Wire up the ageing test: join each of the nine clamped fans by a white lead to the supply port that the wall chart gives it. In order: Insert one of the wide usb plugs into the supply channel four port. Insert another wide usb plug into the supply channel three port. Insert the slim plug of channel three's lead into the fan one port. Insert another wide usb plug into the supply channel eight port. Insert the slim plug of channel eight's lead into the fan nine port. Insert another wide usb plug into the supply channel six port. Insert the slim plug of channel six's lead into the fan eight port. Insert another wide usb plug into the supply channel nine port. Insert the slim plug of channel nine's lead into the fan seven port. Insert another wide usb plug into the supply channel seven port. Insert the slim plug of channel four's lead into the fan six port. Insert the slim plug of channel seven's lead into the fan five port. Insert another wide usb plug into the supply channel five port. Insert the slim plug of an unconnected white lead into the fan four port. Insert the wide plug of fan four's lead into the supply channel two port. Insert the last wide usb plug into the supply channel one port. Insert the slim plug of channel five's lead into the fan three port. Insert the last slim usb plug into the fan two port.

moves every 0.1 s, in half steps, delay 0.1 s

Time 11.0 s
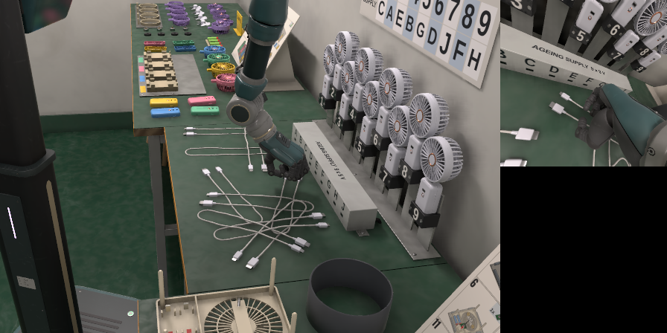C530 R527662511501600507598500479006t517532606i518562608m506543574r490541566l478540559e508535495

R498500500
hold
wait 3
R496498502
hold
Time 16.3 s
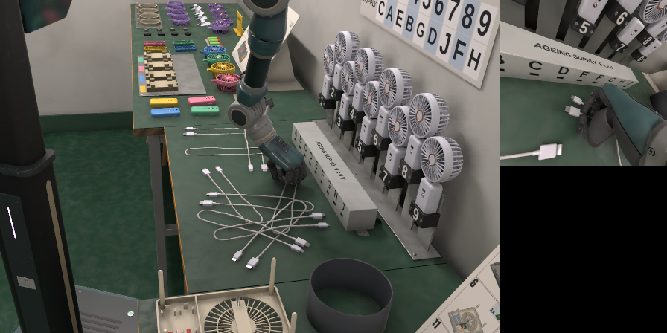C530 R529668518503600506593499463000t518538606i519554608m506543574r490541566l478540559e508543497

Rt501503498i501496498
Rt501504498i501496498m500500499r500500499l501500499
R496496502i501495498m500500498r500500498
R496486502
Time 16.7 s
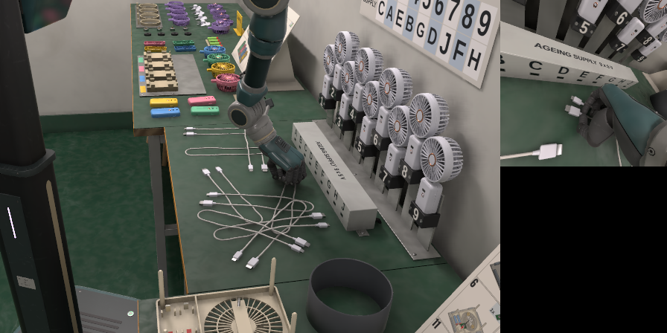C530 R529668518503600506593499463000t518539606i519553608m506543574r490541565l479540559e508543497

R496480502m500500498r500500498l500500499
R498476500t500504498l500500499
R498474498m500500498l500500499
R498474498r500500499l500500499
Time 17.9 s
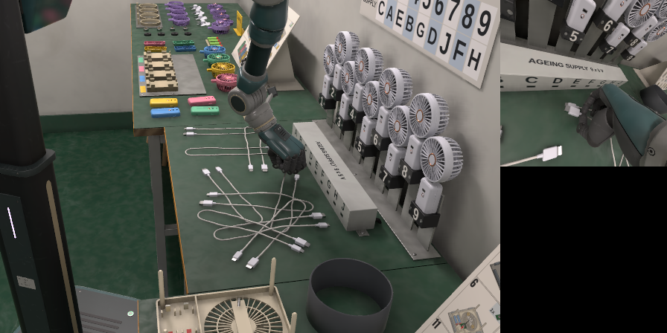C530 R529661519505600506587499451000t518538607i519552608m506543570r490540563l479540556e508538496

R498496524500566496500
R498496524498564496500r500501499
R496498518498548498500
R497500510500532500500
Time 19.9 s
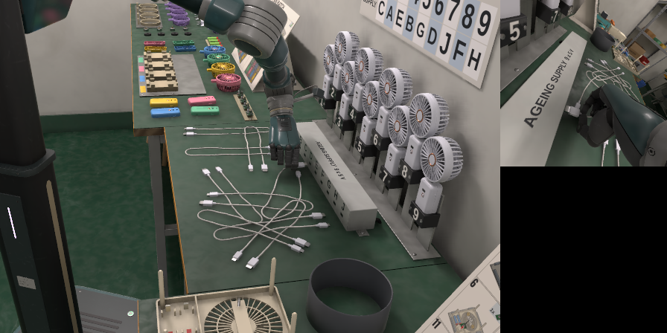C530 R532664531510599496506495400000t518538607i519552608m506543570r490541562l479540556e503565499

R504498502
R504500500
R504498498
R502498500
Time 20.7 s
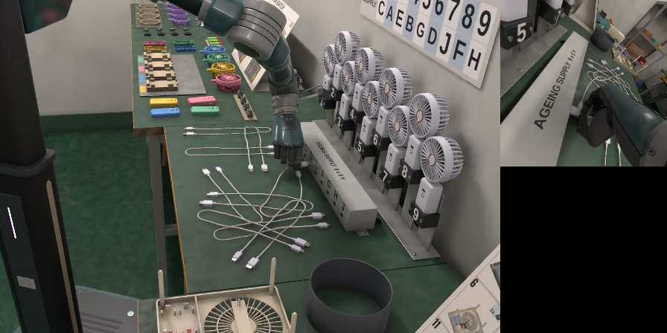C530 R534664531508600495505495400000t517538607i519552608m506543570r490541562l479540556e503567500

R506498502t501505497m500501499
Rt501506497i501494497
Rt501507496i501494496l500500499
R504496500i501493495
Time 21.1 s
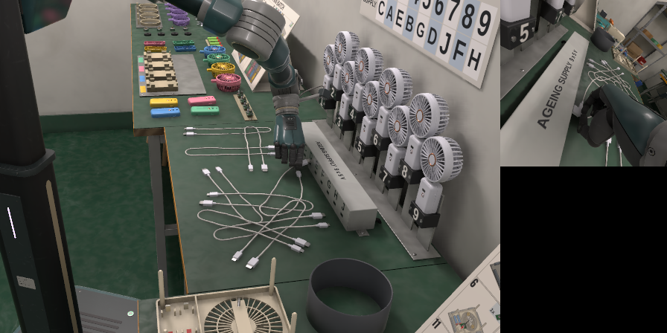C530 R535664532508600495505495400000t517539607i520552609m506544569r490541562l479540556e503568501

Rt502508496i501492495
Rt502509495
R500496498i502491494
R498496498t502510494
R496498498t502511494i502490493
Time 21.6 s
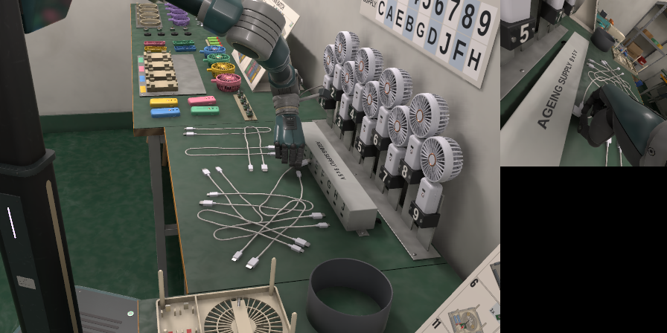C530 R535664532508600495505495400000t516539607i519552609m506544569r490541562l478540555e503567501

R492498497
R490498495500500498500t502512493i502489492m500500499r499500499
R487498493500498496500i502488492m500500498r499500498l500501499
R485500493500496496500t503513492m500500497r500500497l501501498
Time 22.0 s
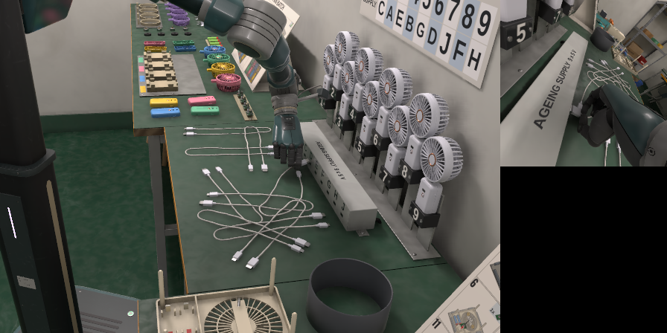C530 R534664531508600495505495400000t517539607i520552608m506544569r490541561l478540555e503567500

R485500493500496496500m500500497l501501498
Rt503513492m500500497r500501497l500501498
R494498498
Rm500501498l500501498
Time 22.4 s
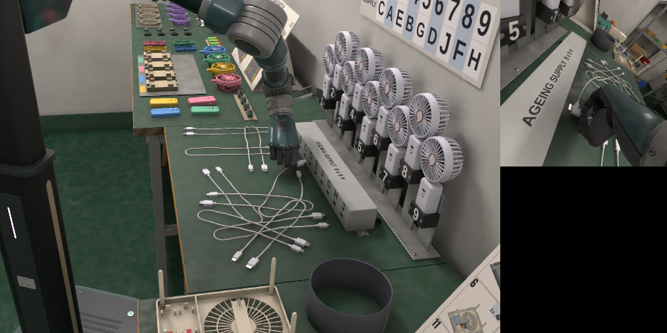C530 R532664530511599496507495400000t516539607i519552608m506544565r490542558l478541552e503565499

hold
Rr500501499
R500502500498502502500
R504506502493504507500
R506508504491506509500
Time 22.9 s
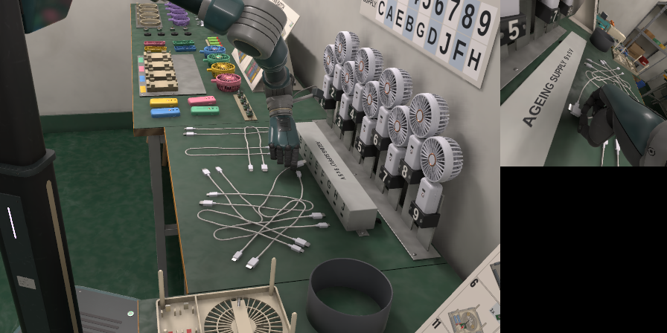C530 R532665530510599495506494400000t516539607i519552608m506545563r490543556l478542551e503566499

R506508504491506509500
R504504502
R502500500
R502498498500500500500
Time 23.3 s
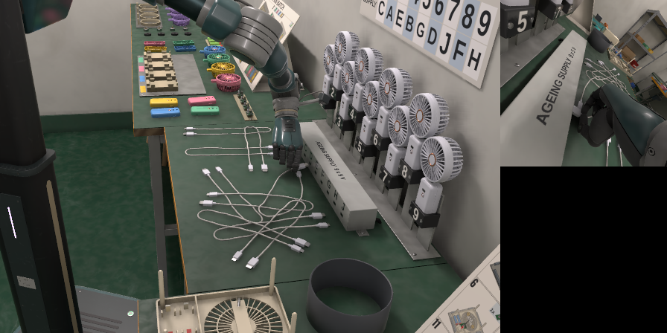C530 R533666531504599489504489401000t516539607i519552608m506545563r490543556l478542551e502572503

R502498500
R504498500
R504498500
R502498500
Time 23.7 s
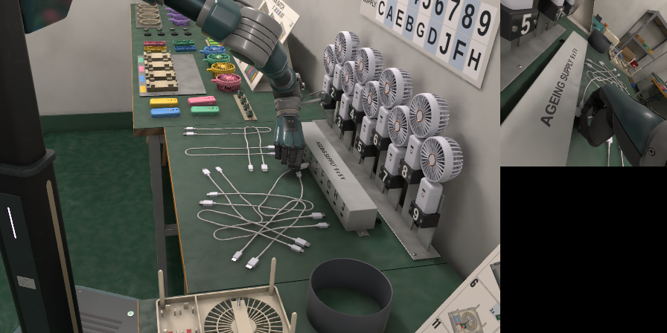C530 R535666531504599489504489401000t516539607i519552608m506545563r490543556l478542551e501572503

R500498500t503514491i503487491
R502496502
R502494502t504517489i504484489
R502492504t504519487i504482486
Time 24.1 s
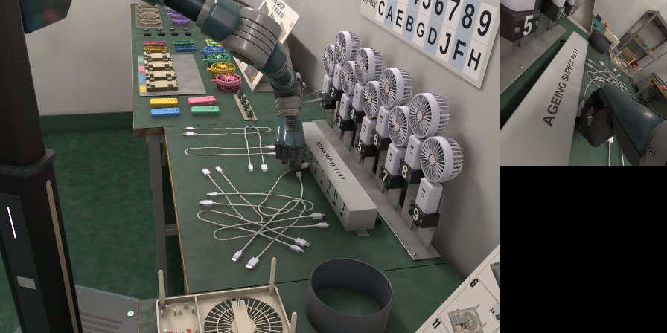C530 R535666532503599489504489401000t516539607i519552608m506545563r490543556l478542551e501572504

R502490504t504522485i505480484
R504488504t505524482i506478481
R504488502t505526480i506476479
R504490502i506476478
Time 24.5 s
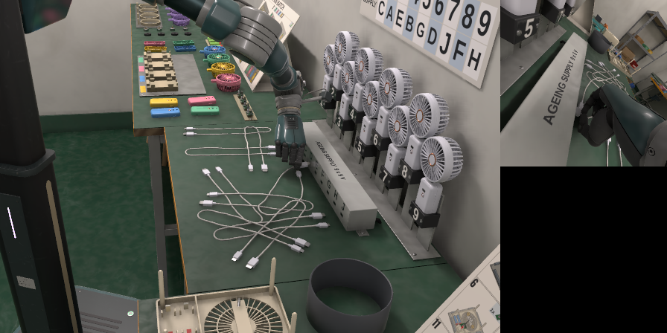C530 R535665532503599489504489401000t516540607i519552609m506545563r490543556l478542551e502572504

R506490501t506526479
R506488499
R506488497
hold
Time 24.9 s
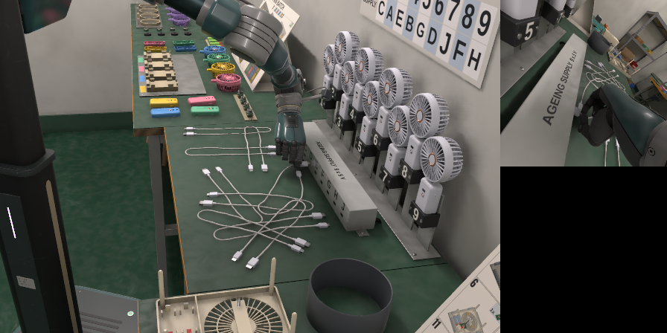C530 R535664532503599489504489401000t516540607i519552609m506545563r490543556l478542551e502571504

R508494499
R508494499
hold
hold
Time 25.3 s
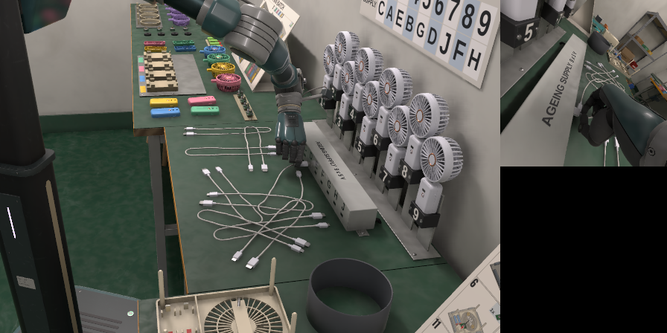C530 R535663532503599489504489401000t516540607i519552609m506545563r490543556l478542551e502571503

hold
R512494501
R518494502
R520492502
R518492502
R520492502
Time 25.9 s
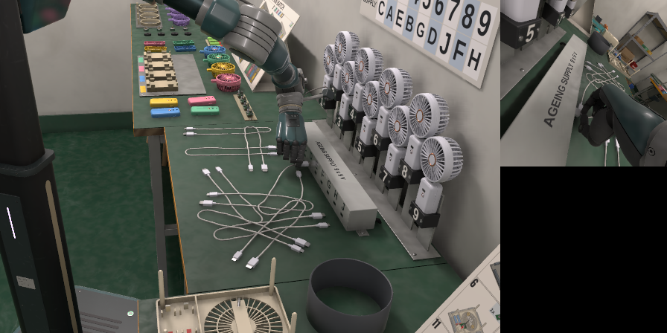C530 R535663532503599489504489401000t515540607i519553609m506545563r490543556l478542551e502571504

R522494502
hold
R520496504t509526479i507475477
R522496504
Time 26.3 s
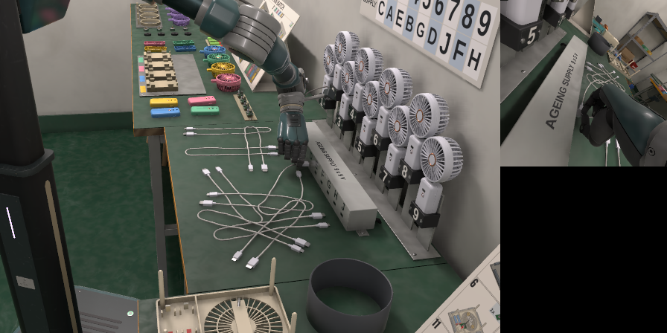C530 R536663532503599489504489401000t513541607i519553609m506545563r490543556l478542551e502571504

hold
R522494506
R522492506
hold
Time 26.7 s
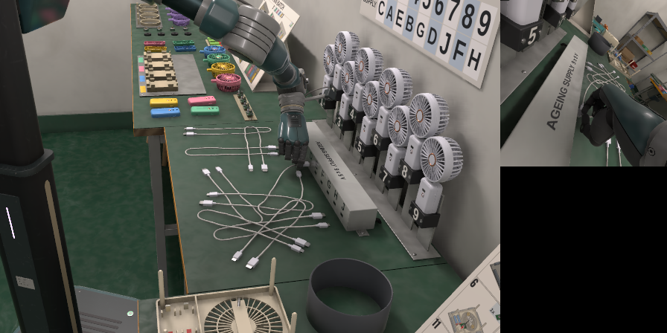C530 R537663532503599489504489401000t512542607i519553610m506545563r490543556l478542551e502572505

hold
hold
hold
R496496500
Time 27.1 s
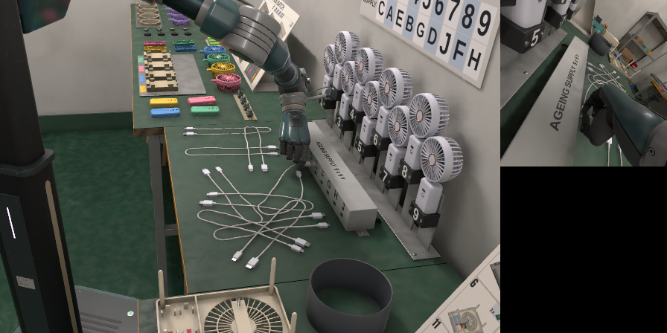C530 R537663532503599489504489401000t512542607i519553609m506545563r490543556l478542551e502572505

R496494500t508520484i505479482m500499501r500500501l500499501
R496494500t506506494i502495493m500499505r500499502l501498503
Rt505491500i499509498m500500506r500496506l501498507
Rt504487501i498512499m500499509r500498507l501498507
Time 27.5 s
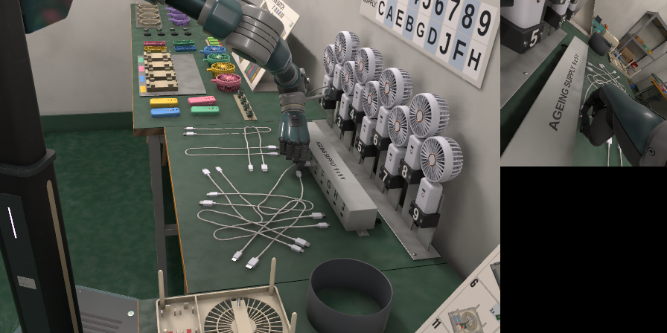C530 R537663532504599489504489401000t513541607i519553609m506544565r490543557l478541552e502571504

Rt503486502i498513500r500499506l500499505
R494490499t502489501i499506500
R488480497t501498499i500501500r500500502l500500501
R478464494t500502499
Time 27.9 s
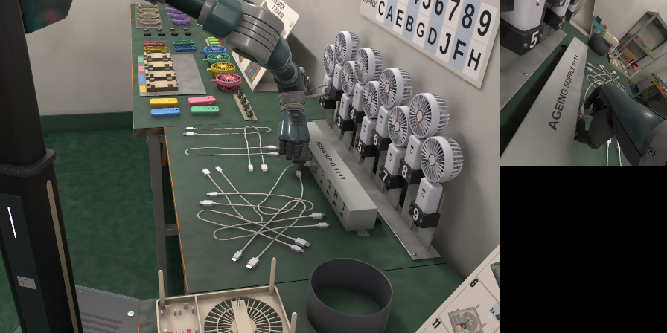C530 R537662533504599489504489401014t518526608i518566607m506543574r490540565l479539559e503570504

R469450491t499503499
R457440488
R451438488t500502500i500498500e512440475
R456450492t500501500e499478468
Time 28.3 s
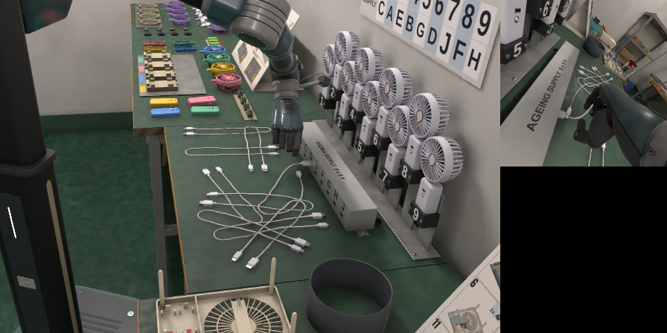C530 R531652531504599490504489401011t517528606i518566607m506543574r490540566l479539560e505559499

R468464493t501509496i502491496m500500498r500500498l500501498e487514463
R475470492t500503500i500498500m500500501r500500501l501500500e481528460
R477472492t501506498i501494498m500500499r500500499l500500499e481526462
R477472492t499497502i499503502m500500501r500500501l500500501e483524468
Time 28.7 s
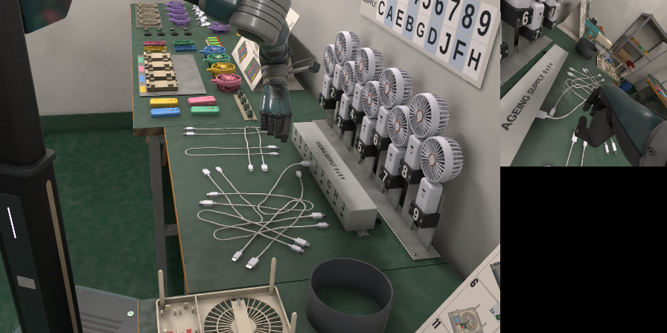C530 R524644530504599490504489401003t518533605i519560606m506543573r490540565l478539559e504558492

R476470494t499497501e482522470
R476470494i499503502e482522472
R482480496e489514485
Re496506496
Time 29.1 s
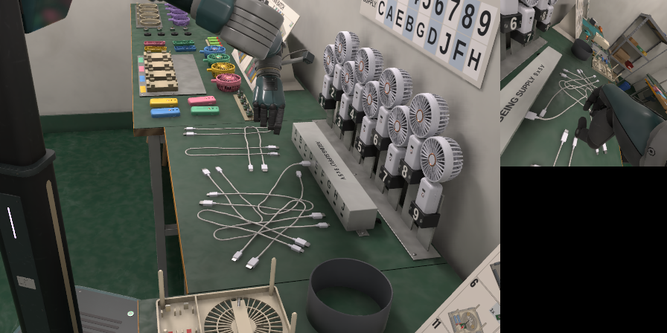C530 R520638529504599490504490401006t517532606i518562607m507543574r490540566l478539559e500563485

R496498500
hold
hold
hold
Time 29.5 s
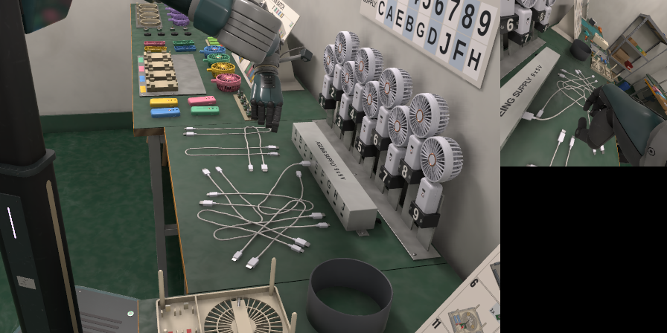C530 R518637528504599490504489401006t517532606i518562608m507543574r490540566l478539560e499564484

R498500500500498502500
R498500500500496504500
R496502502499494508500
R496502502501492510500
R496504502501490512500e496508498
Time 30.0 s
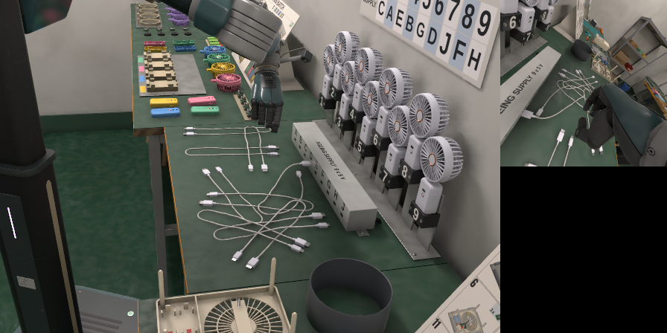C530 R518637528501599489507489401006t517532606i518562608m507543574r490540566l478539560e500563485

R494504501501488514500
R492506503502486518500
R492506503502484520500e498504500
R492506503502482522500e496510500
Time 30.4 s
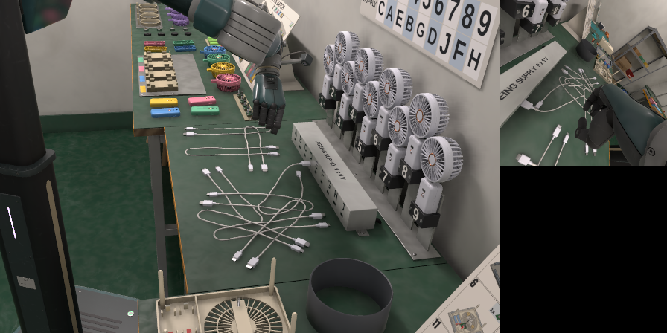C530 R517638529491599490517492402006t517531606i518562608m507543574r490540566l478539560e499564485

R490506503502478526500e498508502
R490506503504476528500e498506500
R490506503503476530500e498506500
R488506503505474531500e498506500
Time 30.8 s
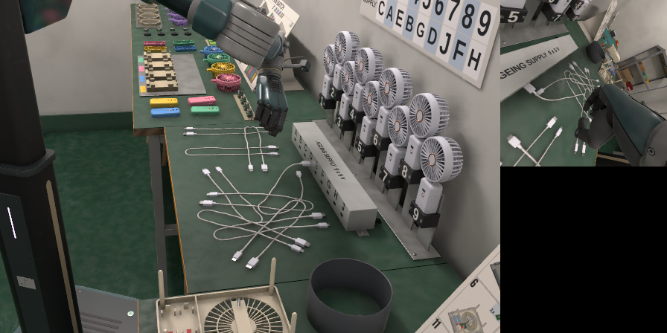C530 R515639530474596489533498406006t517531606i518562608m507543574r490540566l478539560e499566485

R488506503507470533500e496508500
R486506503507468535500e496508500
R486506503507466537500e498508502
R486504503509464539500e496510502
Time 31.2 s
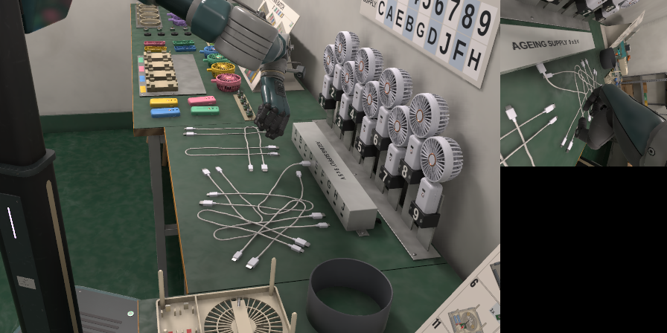C530 R512641530454587485551512415006t517531606i518562608m507543574r490540566l478539560e498567484

R486502501511464541500e496510502
R486502501513462541500e496510502
R486502501515460541500e496510502
R486502499515458541500e496510502
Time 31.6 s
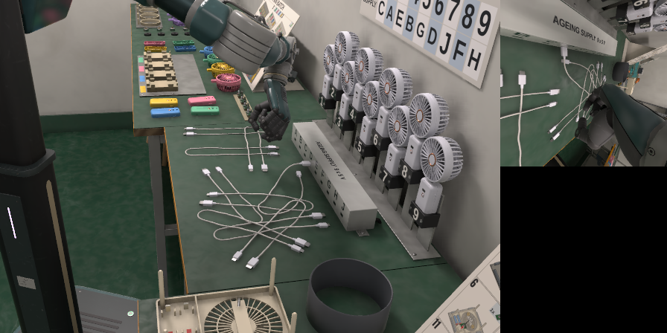C530 R508641530435572475565536433006t517531606i518562608m507543574r490540566l478539560e497569485

R488502499516456544500e496512504
R488500499518454544500e496512504
R490500497520454544500e496512504
R492500495523454542500e496512502
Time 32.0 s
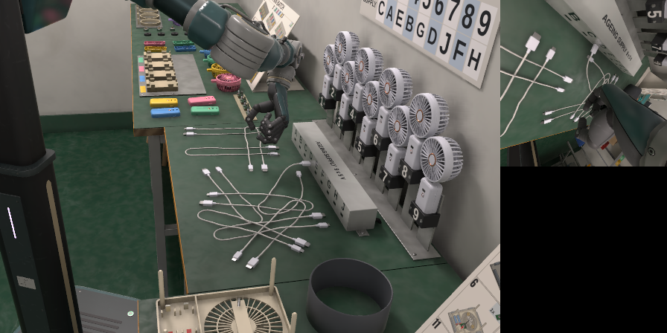C530 R506641530425553460566564461006t517531606i518562608m507543574r490540566l478539560e496572485

R492500495525452542500e496512504
R494500496525450542500e496512506
R497500494525450542500
R499502494527450540500e496512506
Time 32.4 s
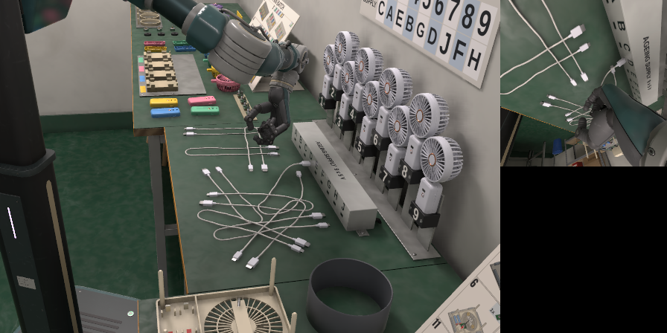C530 R505641528429538441550586495006t517531606i518562608m507543574r490540566l478539560e495574486

R501504494531450541500
R501506494531448539500e494516505
R504506494533448537500
R504508494533450537500e494516505
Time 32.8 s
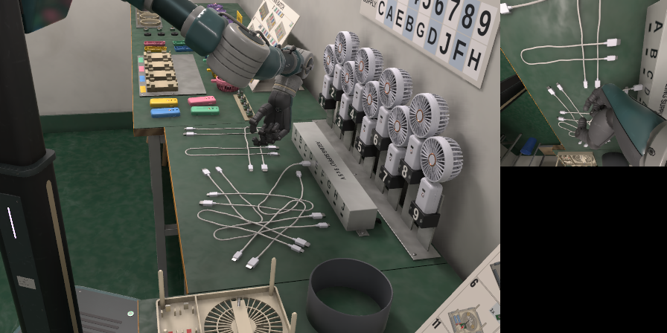C530 R506641527444533424518594527006t517531606i518562608m507543574r490540566l478539560e494577487

R506510497533450535500e493516507
R506512499535450533500e493514507
R506512499536450531500e495510508
R506514501536450531500e495512508
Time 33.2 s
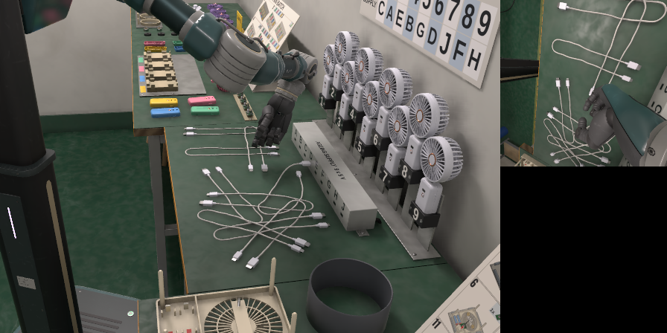C530 R508644526465541416479584549006t517531606i518562608m507543574r490540566l478539560e493580488

R508516503536452529500e495512508
R508516503536454527500e495512508
R508516505536454525500e495510508
R505518506536456523500e495510508
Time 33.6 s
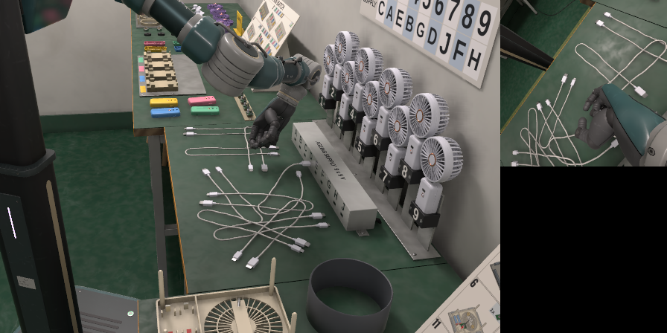C530 R511648526484557420444562555006t517531606i518562608m507543574r490540566l478539560e492582489

R505520508536456521500e495510508
R505518508537458519500e495510508
R505516510535460519500e497508508
R503516510533462517500e497508508
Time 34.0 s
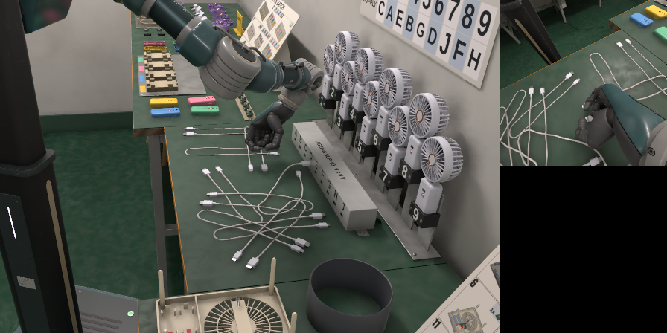C530 R513653529498576435419537546006t517531606i518562608m507543574r490540566l478539560e491584490

R503518512531464515500e497508508
R503516512531468513500e497508508
R501514512529470512500e497508508
R499512512527470510500e497506508
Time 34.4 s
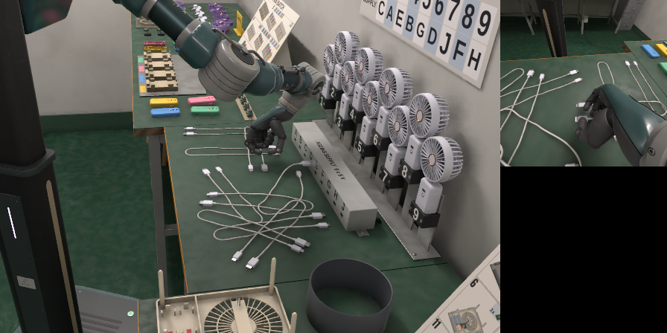C530 R515658532503589454406518529006t517531606i518562608m507543574r490540566l478539560e490586491

R499510512525472510500e497506508
R499510512525476508500
R499510510523478508500
R499508508520480506500
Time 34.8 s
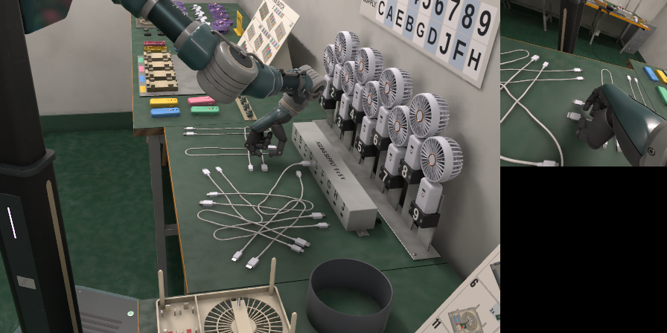C530 R515660536503596473401506511006t517531606i518562608m507543574r490540566l478539560e489587492

R497506510516482505500
R497504508514486505500
R498504506514488503500
R498504506512490503500
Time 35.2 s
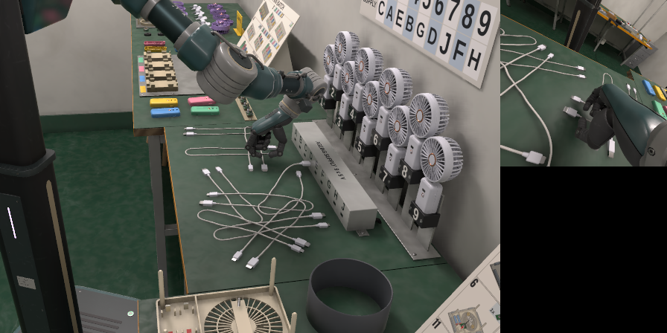C530 R515662539502599486400501498006t517531606i518562608m507543574r490540566l478539560e489588493

R498502504508492503500
R498500502504494500500
R498500500502498500500
hold
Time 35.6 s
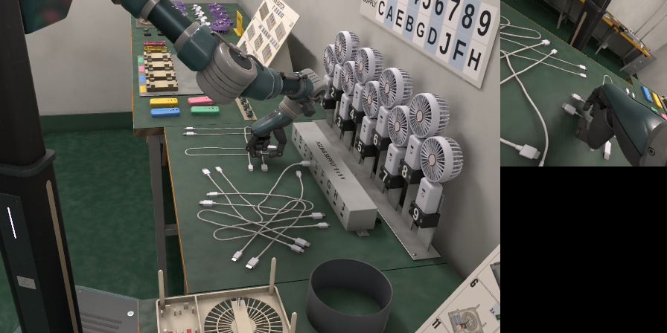C530 R515663540501600492400500492006t517531606i518562608m507543574r490540566l478539560e489588493

hold
hold
R498492500e498496504
R498476500e498482504
R496460500e500466502
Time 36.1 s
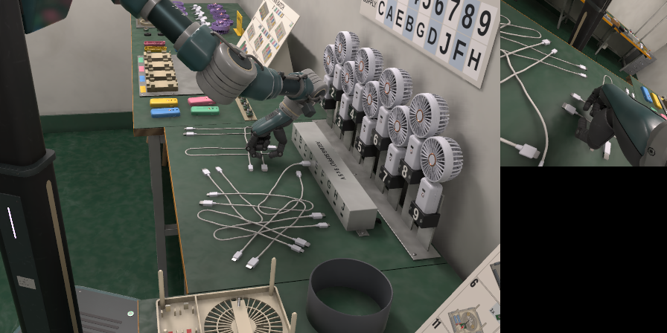C530 R515663540500600493400500492006t517531606i518562608m507543574r490540566l478539560e489588493

R496450498e502456500
R498450498e502454500
R498456500e502458504
R498470500e499464508
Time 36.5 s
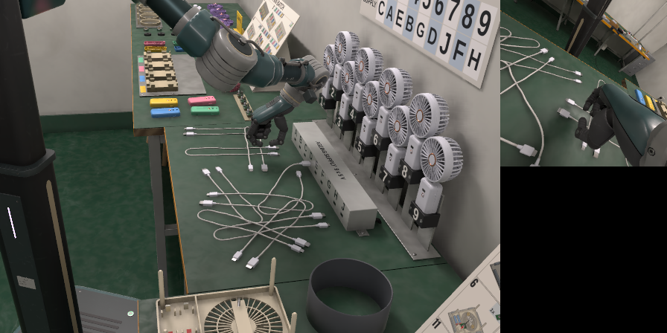C530 R515653540500600493400500492006t517531606i518562608m507543574r490540566l478539560e489579492

Re499480508
hold
R496498498
hold
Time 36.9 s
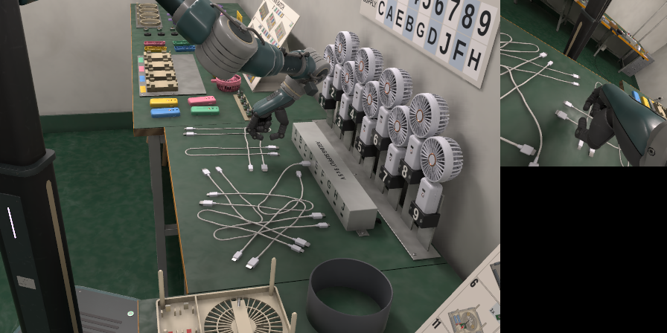C530 R515650540500600493400500492006t517531606i518562608m507543574r490540566l478539560e489575493

hold
R489494509507498493500
R482490521513498485500
R469484532520498478500
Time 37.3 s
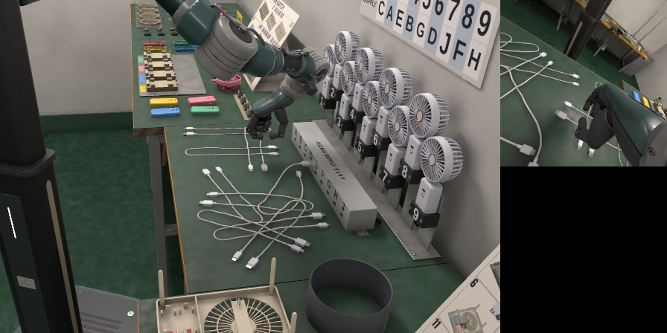C530 R515649541502600494400502491006t517531606i518562608m507543574r490540566l478539560e488575492

R460480541528498472500
R456478544535498471500
R458478545538498473500
R458478547540498475500
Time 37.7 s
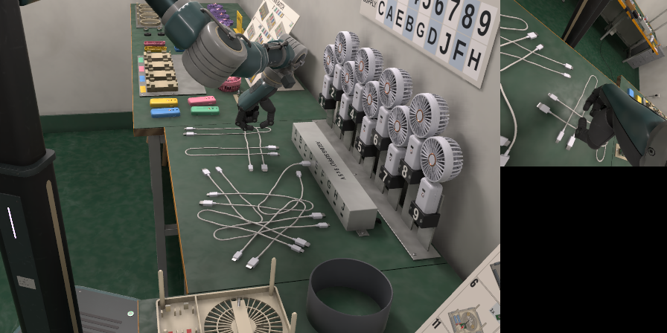C530 R508645550521597514403522492006t517531606i518562608m507543574r490540566l478539560e482575481

R460480547540496477500
R460480547542496481500e438528469
R460482547544496484500
R460482547545496486500
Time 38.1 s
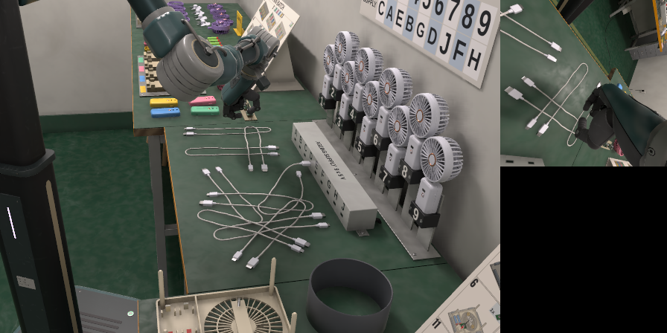C530 R501641561535584542408539499006t517531606i518562608m507543574r490540566l478539560e471580472

R462482545545496490500
R471486536535498493500
R480492524524498496500
R489496515
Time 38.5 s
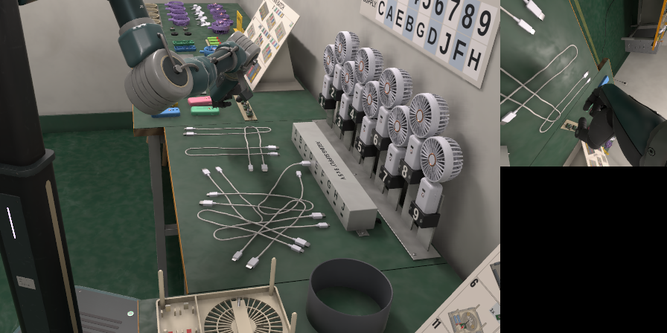C530 R493636571540564565411545511006t517531606i518562608m507543574r490540566l478539560e458585468

R496498506504500500500
hold
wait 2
R498500500500500498500
R500502500500502498500
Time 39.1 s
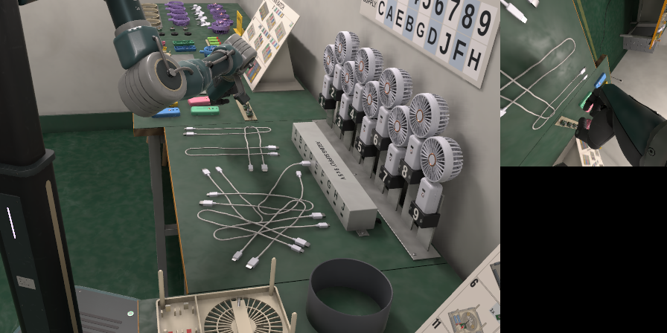C530 R492635573540560569412545513006t517531606i518562608m507543574r490540566l478539560e456586468

R502506500500506496500
R504508502499510494500e496502500
R506508504499512490500e496500498
R508508505501514488500e494500496
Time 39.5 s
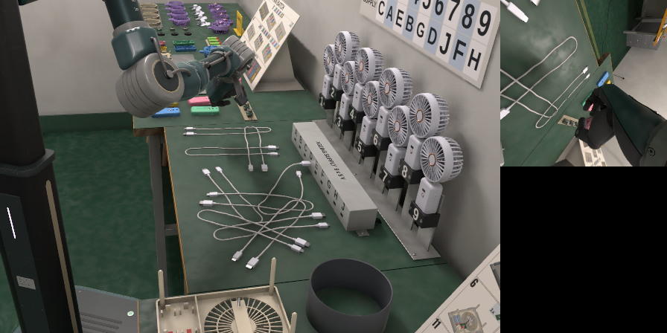C530 R493637573545559567413547516006t517531606i518562608m507543574r490540566l478539560e455586468

R508508505503516486500e490500495
R510504505503518484500e490500495
R509500509507520483500e490500495
R509494511512520481500e489500493
